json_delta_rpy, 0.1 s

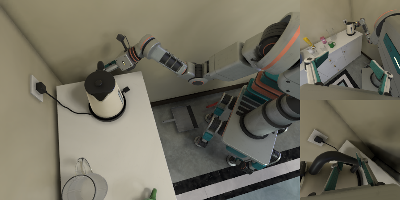R 387 -869 914, 51 -65 -56, -84 -25 -48, 47. L 320 96 1237, 18 -83 -52, -96 -2 -29, 144. Camera 693 -473 1621, -39 -16 -91, -51 86 6

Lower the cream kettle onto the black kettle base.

{"right": {"grip": 0.45}}
